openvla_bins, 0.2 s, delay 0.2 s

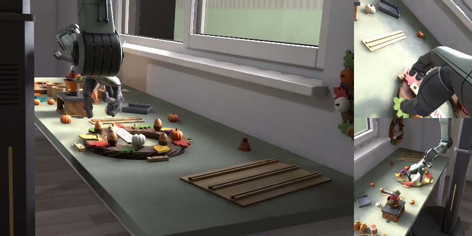R -244 -20 1523, -6 98 19, 72 -9 69, 61, tips 19 16 149, 31 97 150, 8 97 150, -13 49 79. Base. Camera 380, 5 -98 -20

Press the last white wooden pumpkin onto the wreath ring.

128 120 168 130 97 121 170 128 128 128 128 128 128 128 128 128 128 128 128 128 128 128
